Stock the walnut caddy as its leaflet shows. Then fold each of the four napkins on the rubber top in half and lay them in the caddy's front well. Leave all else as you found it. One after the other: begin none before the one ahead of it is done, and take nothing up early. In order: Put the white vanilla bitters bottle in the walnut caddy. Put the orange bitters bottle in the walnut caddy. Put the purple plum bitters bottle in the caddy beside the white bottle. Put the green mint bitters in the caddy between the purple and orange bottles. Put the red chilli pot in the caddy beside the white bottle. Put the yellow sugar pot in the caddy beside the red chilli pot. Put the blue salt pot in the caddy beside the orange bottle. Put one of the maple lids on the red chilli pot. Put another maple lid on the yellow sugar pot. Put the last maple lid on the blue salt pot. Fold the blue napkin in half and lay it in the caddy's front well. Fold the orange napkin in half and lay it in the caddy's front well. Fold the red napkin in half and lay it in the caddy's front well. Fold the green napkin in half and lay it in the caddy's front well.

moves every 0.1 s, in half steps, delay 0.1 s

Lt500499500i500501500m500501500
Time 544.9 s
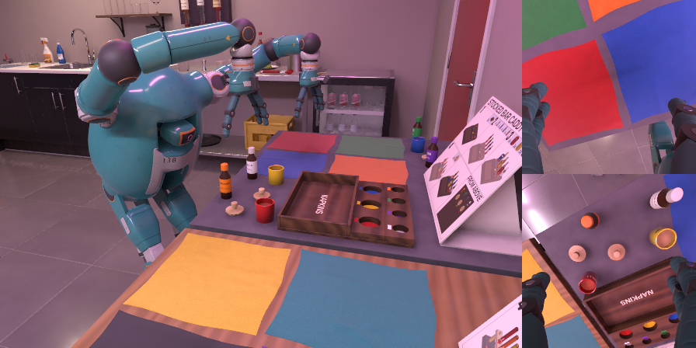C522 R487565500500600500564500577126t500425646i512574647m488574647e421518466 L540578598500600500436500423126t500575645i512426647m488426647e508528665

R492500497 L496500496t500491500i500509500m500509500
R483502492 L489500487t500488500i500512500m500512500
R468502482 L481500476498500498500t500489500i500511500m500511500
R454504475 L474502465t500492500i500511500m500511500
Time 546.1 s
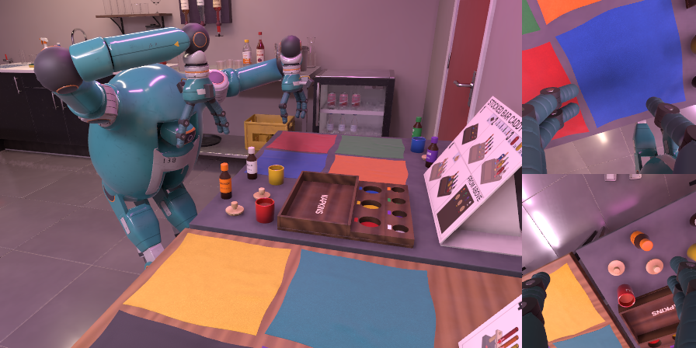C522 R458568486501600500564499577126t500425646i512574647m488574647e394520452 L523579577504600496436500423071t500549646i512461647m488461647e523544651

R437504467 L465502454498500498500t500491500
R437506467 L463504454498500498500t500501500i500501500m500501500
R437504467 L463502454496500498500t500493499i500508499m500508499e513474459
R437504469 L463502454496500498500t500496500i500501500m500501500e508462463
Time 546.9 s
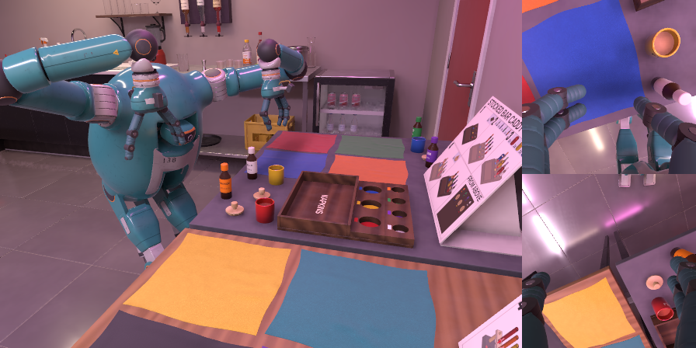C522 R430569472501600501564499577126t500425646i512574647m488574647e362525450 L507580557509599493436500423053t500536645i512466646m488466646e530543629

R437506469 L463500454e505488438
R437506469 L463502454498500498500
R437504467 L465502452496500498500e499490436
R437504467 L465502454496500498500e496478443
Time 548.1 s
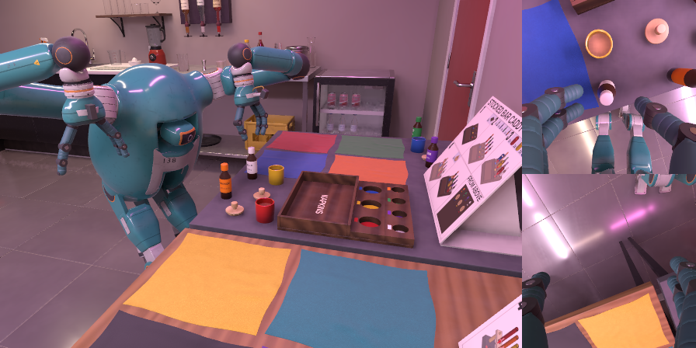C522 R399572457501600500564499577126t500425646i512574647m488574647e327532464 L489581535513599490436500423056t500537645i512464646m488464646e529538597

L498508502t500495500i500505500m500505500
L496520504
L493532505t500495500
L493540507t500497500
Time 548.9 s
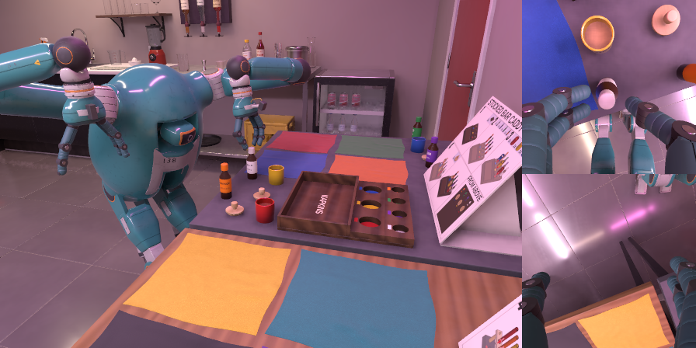C522 R399572457501600500564499577126t500425646i512574647m488574647e327532464 L487590537513599489436500423037t500527645i512472646m488472646e530543597

L500500500
hold
L500500500t500497500i500503500m500503500
L500506500t500494499i500505499m500505499
L500512500t500497501i500503500m500503500
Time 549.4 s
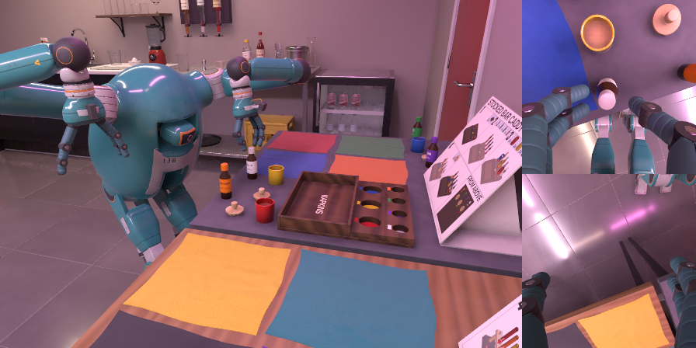C522 R399572457501600500564499577126t500425646i512574647m488574647e327532464 L487591537513599489436500423041t500529645i512472647m488472647e530543598

L498522502t500494499i500506499m500506499
L496528502t500501500i500500501m500500501
L498524502t500501500i500499500m500499500
L500516502i500498500m500498500
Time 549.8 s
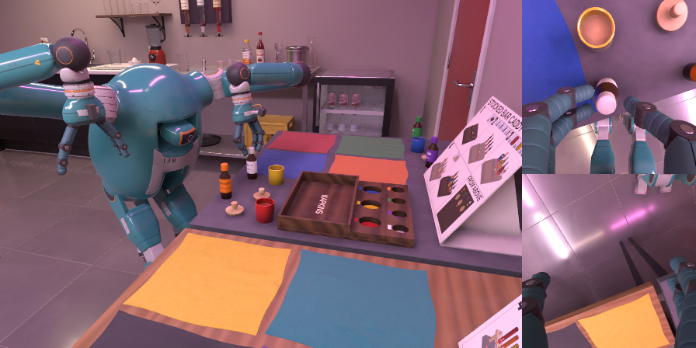C522 R399572457501600500564499577126t500425646i512574647m488574647e327532464 L487595537513599489436500423033t500525645i512475647m488475647e531546597

hold
hold
hold
Lt500495500i500505500m500505500
hold
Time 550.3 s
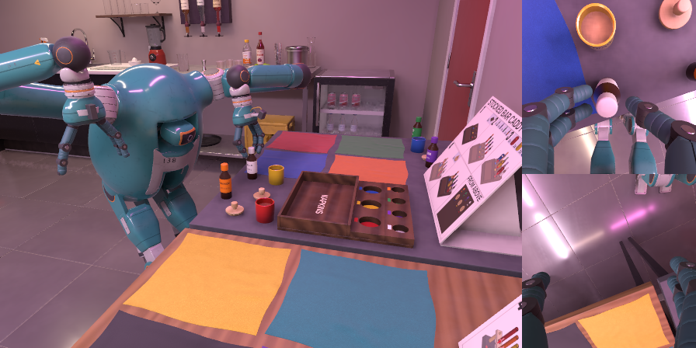C522 R399572457501600500564499577126t500425646i512574647m488574647e327532464 L487597537513599489436500423036t500527645i512474646m488474646e531547598

hold
Lt500495500i500505500m500505500
Lt500496500i500505500m500505500
Lt500496500i500505500m500505500
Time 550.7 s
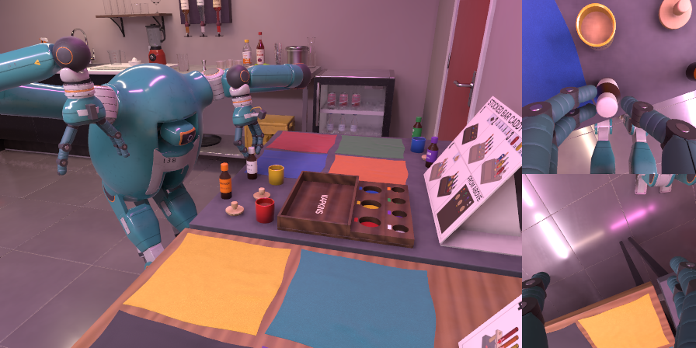C522 R399572457501600500564499577126t500425646i512574647m488574647e327532464 L487597537513599489436500423024t500521645i512480647m488480647e531547598

Lt500496500i500505500m500505500
Lt500496500i500505500m500505500
Lt500496500i500505500m500505500
Lt500501500i500500499m500505500
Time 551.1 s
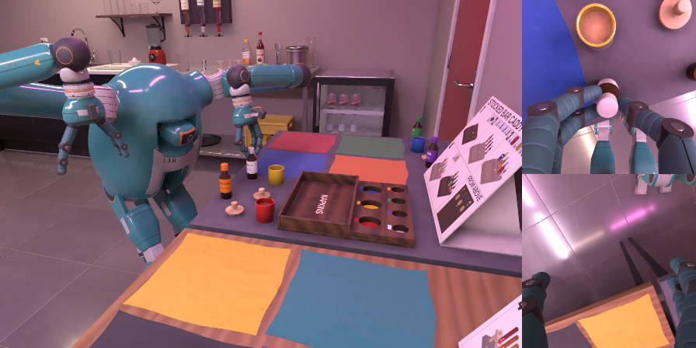C522 R399572457501600500564499577126t500425646i512574647m488574647e327532464 L487597537513599489436500423015t500517645i512484647m488486647e531547598

Lt500501500m500505500
Lt500496499i500504499m500502499
Lt500489496i500508498m500505497
Li500509498m500506497
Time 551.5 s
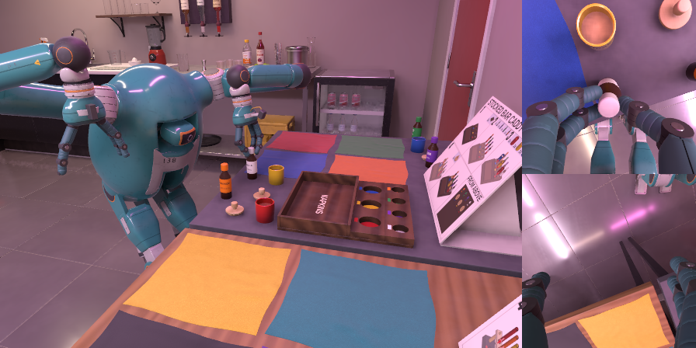C522 R399572457501600500564499577126t500425646i512574647m488574647e327532464 L487597537513599489436500423014t500518646i512485646m488488647e531547598

Lt500489496i500510497m500508497
Lt500489496m500509497
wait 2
L498488500
L500470500
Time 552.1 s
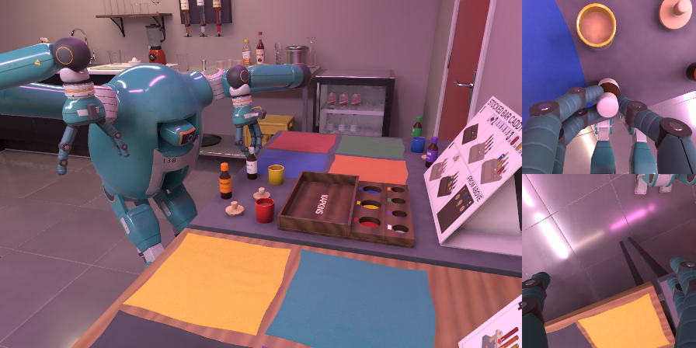C522 R399572457501600500564499577126t500425646i512574647m488574647e327532464 L487597537513599490436500423011t500515645i512486647m488488646e531547598

L502450500
L508436501
L522434500t500488495i500512495m500509496e496462516
L538442500t500486494i500513495m500510496e499468526
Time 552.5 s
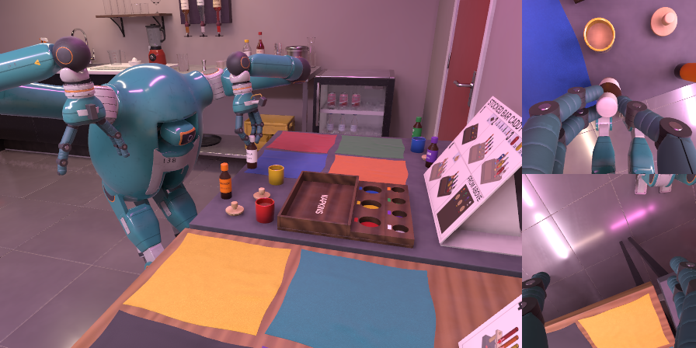C522 R399572457501600500564499577126t500425646i512574647m488574647e327532464 L488585537513599489436500423011t500515645i512486647m488489646e530542598

L552452502t500485493i500514494m500511495e500480532
R500502500 L558462502e502492532
L550472501e501490528
L534482500e498486518
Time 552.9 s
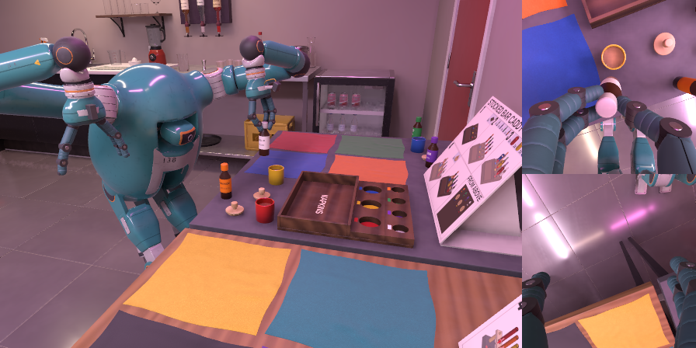C522 R399572457501600500564499577126t500425646i512574647m488574647e327531464 L499576537512599489436500423010t500515645i512486647m488489646e530537604

L516490500e499488512
Le499494506
L500500500
hold
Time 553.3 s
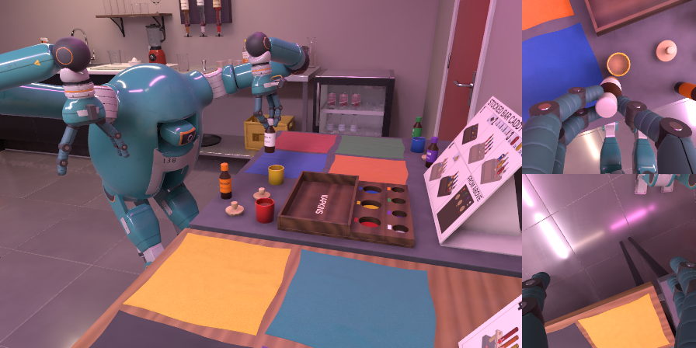C522 R399572457501600500564499577126t500425646i512574647m488574647e327532464 L502574537513599490436500423010t500515645i512486647m488489646e530535607

hold
hold
B501502496
B506506486
B512512471
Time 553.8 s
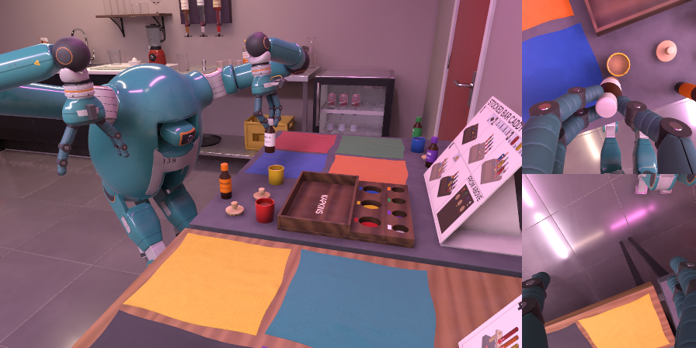C522 R399572457501600500564499577126t500425646i512574647m488574647e327532464 L502574537513599489436500423010t500515645i512486647m488489646e530535607

B518519457
Lt500486494i500515493 B524524445
B528527436
B530529429
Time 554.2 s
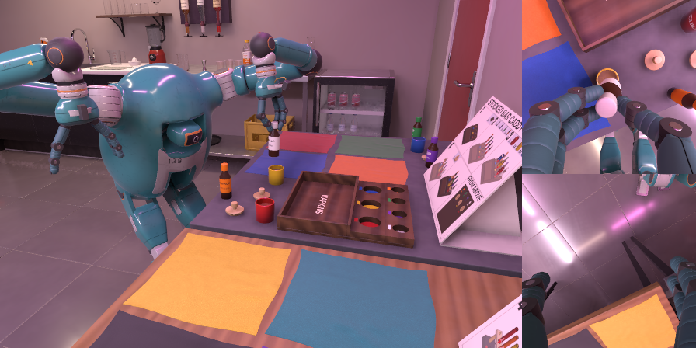C522 R394572459501600500573499569126t500425646i512574647m488574647e324532474 L506574526511599488427500431010t500515645i512486647m488489646e542535592

B531530427
L500498500 B531530429
B528527435
B524524443
